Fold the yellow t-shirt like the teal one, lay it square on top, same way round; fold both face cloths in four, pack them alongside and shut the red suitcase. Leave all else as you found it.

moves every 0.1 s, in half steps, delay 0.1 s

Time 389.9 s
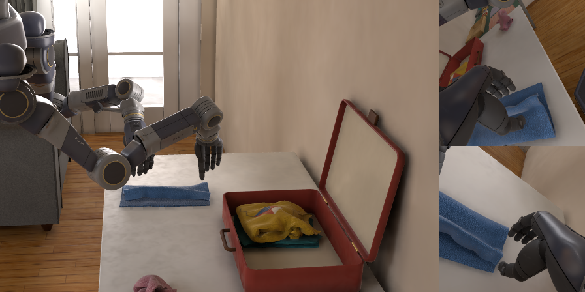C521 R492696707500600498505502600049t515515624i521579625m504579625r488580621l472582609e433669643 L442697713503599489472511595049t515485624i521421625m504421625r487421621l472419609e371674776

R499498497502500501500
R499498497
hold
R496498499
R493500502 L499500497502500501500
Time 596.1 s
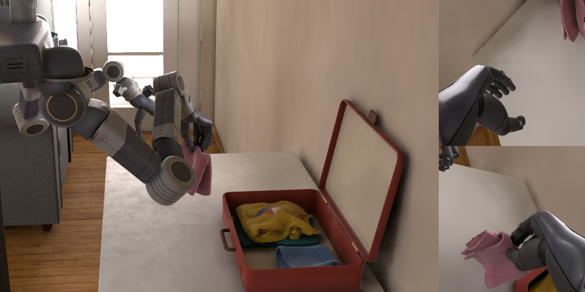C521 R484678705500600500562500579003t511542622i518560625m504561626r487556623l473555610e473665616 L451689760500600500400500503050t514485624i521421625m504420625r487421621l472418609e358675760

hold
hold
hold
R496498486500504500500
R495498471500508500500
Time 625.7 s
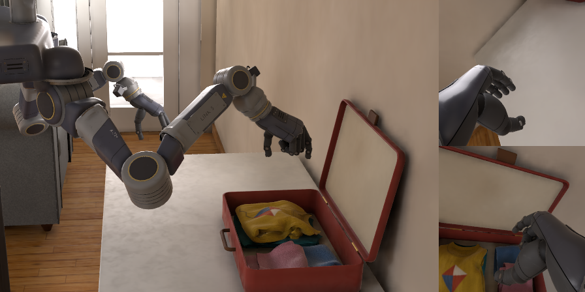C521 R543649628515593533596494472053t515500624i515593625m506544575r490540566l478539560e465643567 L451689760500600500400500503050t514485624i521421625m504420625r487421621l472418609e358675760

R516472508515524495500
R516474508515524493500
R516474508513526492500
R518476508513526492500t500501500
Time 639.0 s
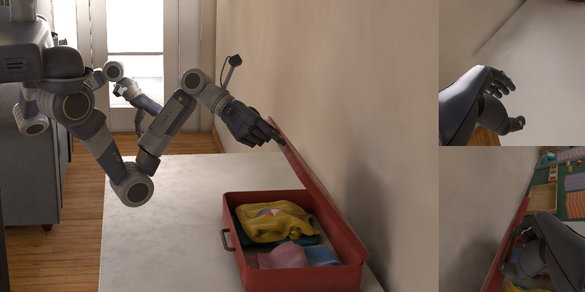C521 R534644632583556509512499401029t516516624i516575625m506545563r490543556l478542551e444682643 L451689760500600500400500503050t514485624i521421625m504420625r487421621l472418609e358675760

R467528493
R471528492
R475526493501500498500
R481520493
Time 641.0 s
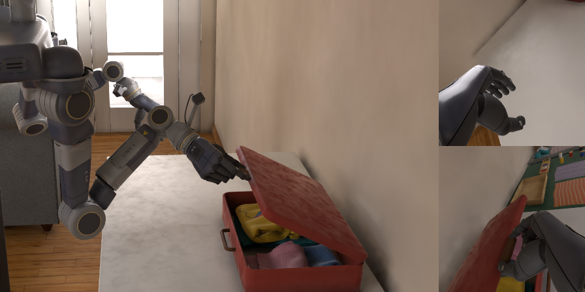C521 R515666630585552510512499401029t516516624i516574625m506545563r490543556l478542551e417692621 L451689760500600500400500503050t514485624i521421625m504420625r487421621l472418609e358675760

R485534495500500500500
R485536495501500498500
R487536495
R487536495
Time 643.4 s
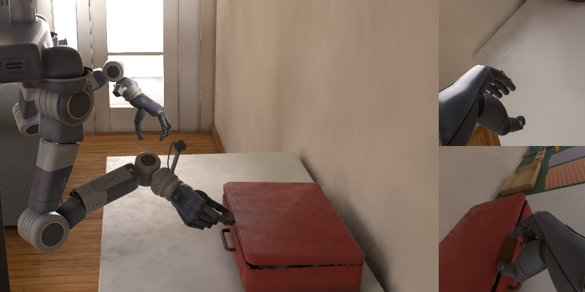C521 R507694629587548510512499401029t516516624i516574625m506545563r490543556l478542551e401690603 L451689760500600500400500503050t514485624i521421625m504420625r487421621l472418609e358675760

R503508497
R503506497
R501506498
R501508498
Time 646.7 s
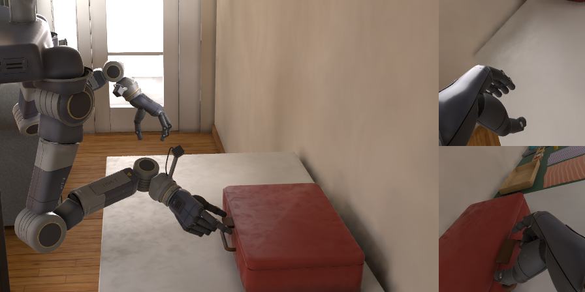C521 R505697628587548510512499401054t515500624i515594625m506543574r490540566l479539560e400689601 L451689760500600500400500503057t515489624i521417625m504417625r487417621l472414609e358675760

R488492498501500503500 Lt500504500i500496500m500496500r500496500l501497500
R486490497t500497500i500502500 Lt500503500l501497500
R487490495 Lt500505500i500495500m500495500r500495500l501497499
R489490496t500497500i500503500 Li500497500m500497500l500498499
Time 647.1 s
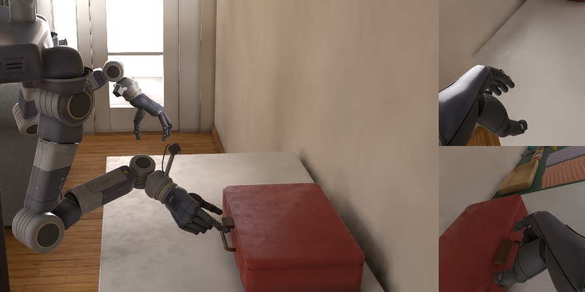C521 R503696628587549510512500401058t515497624i515597625m506543574r490540566l479539560e399689600 L451689760500600500400500503064t515493624i521413625m504413625r487413621l472410609e358675760

R489490496499498502500i500502500 Lt500505500i500495500m500495500r500495500l499495498
R487486495499496504500t500497500i500503500e498496487 Li500497500
R487484495499494504500i500501500 Lt500505500i500495500m500495500r500495500l499493498
R489482496501494504500t500498500i500502500 Li500497500
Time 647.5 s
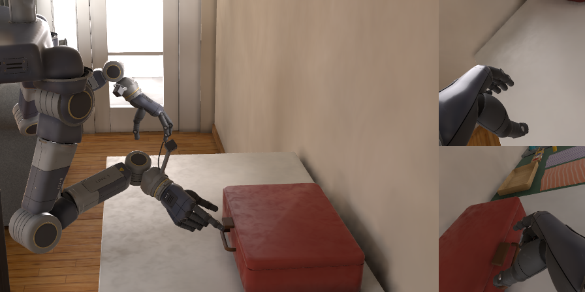C521 R500693628586550512514499401065t515493624i515601625m506543574r490540566l479539560e398688597 L451689760500600500400500503075t515498624i521408625m504408625r487407621l473409609e358675760

R489480496500494506500 Lt500506500i500495500m500495500r500495500l500493497
R489480494498496506500t500498499i500502499 Lt500503500l500496498
R489478494498496506500 Lt500505500i500495500m500495500r500495500l500495498
R487474495498494506500t500497499i500504498
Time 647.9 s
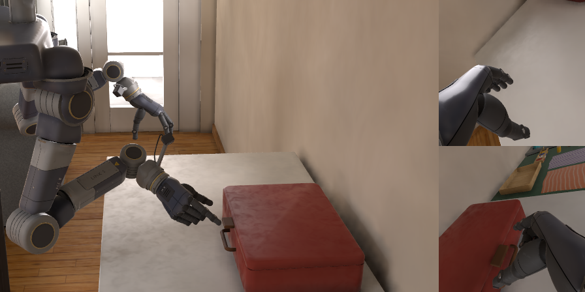C521 R498689627583554515518499402066t515491624i515600625m506543574r490540566l479539560e397687596 L451689760500600500400500503087t515504624i521402625m503403625r487402621l472402606e358675760

R487472494495490507500 Lt500505499i500496500m501495500r500495500l500496498
R489470494492486510500 Li500497500
R491470495492486510500i500506498 Lt500504499i500496499m500495500r501496500l500496498
R491470495493488508500i500505498 Li500498500m500497500l500498499
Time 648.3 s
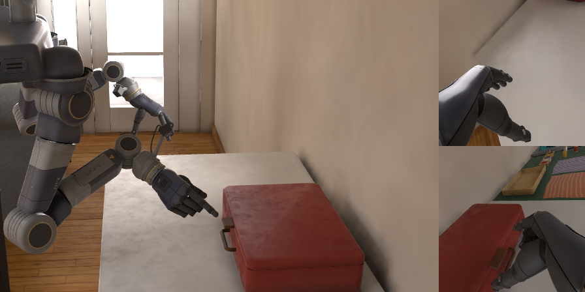C521 R495683626578559519525497403068t515488623i515600625m506543574r490540566l479539560e396687596 L451689760500600500400500503096t515509624i521397625m504398625r487397622l472398604e358675760

R493476495494492506500t500499500i500505498 Lt500503499i500498499m500497500r500497500l500498499
R495484496497494503500 Lt500501500
R498492495
R499496497
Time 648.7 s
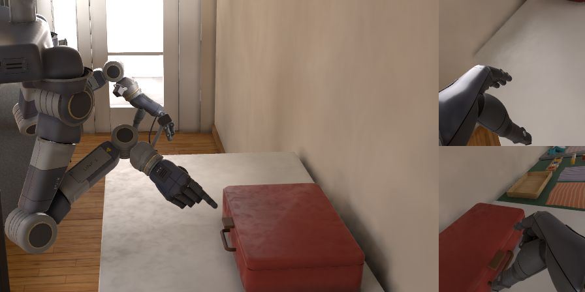C521 R494678626574564522532495406070t515487623i515601625m506543574r490540566l479539560e396687596 L451689760500600500400500503096t515512623i521395624m504394625r487393621l472396602e358675760

R499498497500500500500
R498500499
hold
hold
hold
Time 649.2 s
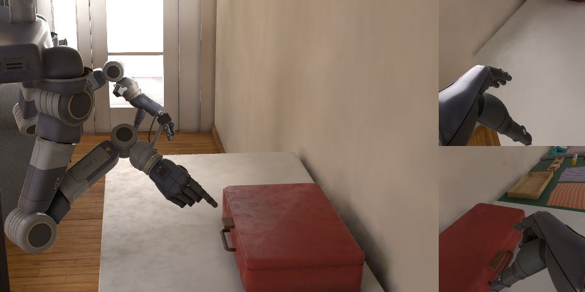C521 R494678626574564522532495406070t515487623i515601625m506543574r490540566l479539560e396687596 L451689760500600500400500503096t515512623i521394624m504394625r487393621l472395602e358675760

R501500498
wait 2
R498500499
hold
B496500500
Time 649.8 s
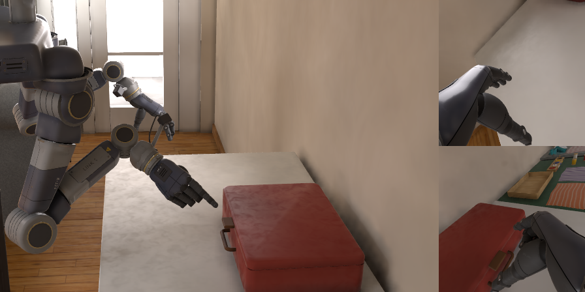C521 R494678626574564522532495406070t515487623i515601625m506543574r490540566l479539560e396687596 L451689760500600500400500503096t515512623i521394624m504394625r487393621l472395602e358675760

B486500500
B471500500
B458500499
B448501499
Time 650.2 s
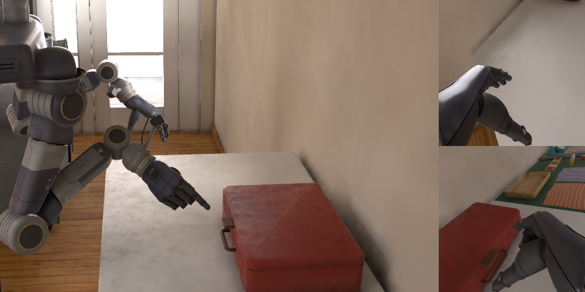C521 R484679622573564521532494406070t515487623i515601625m506543574r490540566l479539560e385687592 L441689756500600500400500503096t515512623i521394624m504394625r487393621l472395602e347675755

B443501500
B444500500
B449500500
B458500500
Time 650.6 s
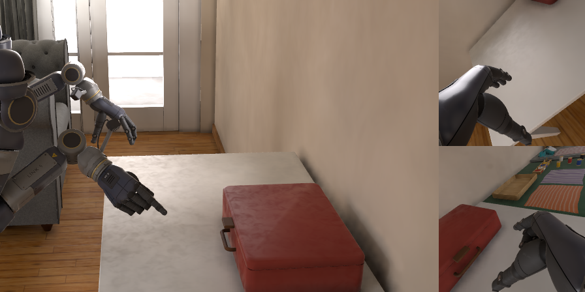C521 R463678613574564522532494406070t515487623i515601625m506543574r490540566l479539560e368687585 L420689747501600500400501503096t515512623i521394624m504394625r487393621l472395602e330675748

B470500500
B485500499
hold
hold
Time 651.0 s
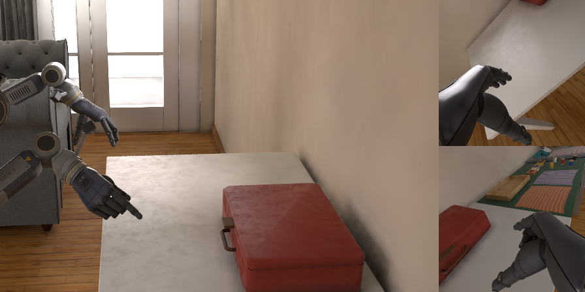C521 R452678609574564521532495405070t515487623i515601625m506543574r490540566l479539560e355687580 L410689743501600500400501504096t515512623i521394624m504394625r487393621l472395602e317675744

hold
hold
hold
hold
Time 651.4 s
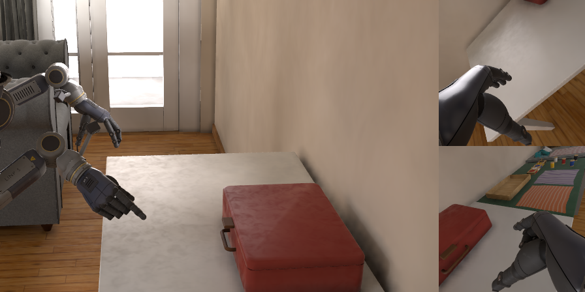C521 R453678609574564521532495405070t515487623i515601625m506543574r490540566l479539560e355687580 L411689744500600500400500504096t515512623i521394624m504394625r487393621l472395602e317675744

hold
hold
hold
hold
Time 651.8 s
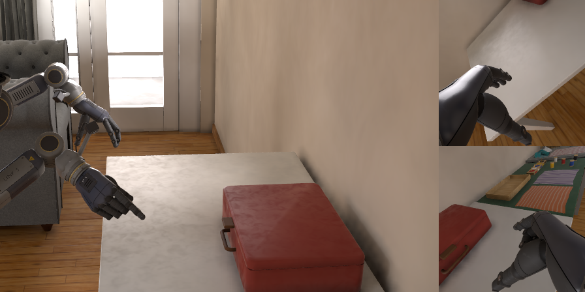C521 R453678609574564521532495405070t515487623i515601625m506543574r490540566l479539560e355687580 L411689743500600500400500504096t515512623i521394624m504394625r487393621l472395602e317675744

hold
hold
hold
hold
hold
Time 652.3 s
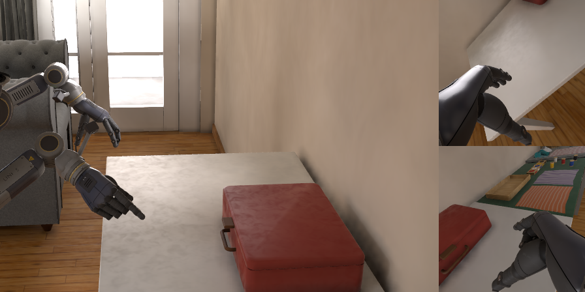C521 R453678609574564521532495405070t515487623i515601625m506543574r490540566l479539560e355687580 L411689743500600500400500504096t515512623i521394624m504394625r487393621l472395602e317675744

hold
hold
hold
hold
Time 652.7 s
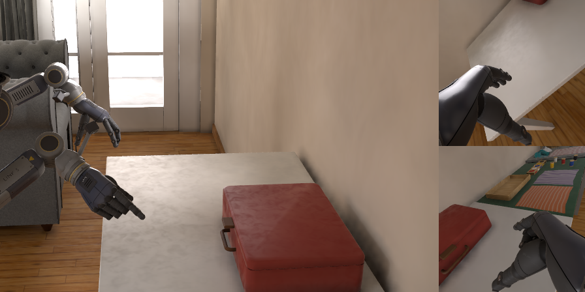C521 R453678609574564521532495405070t515487623i515601625m506543574r490540566l479539560e355687580 L411689743500600500400500504096t515512623i521394624m504394625r487393621l472395602e317675744

done
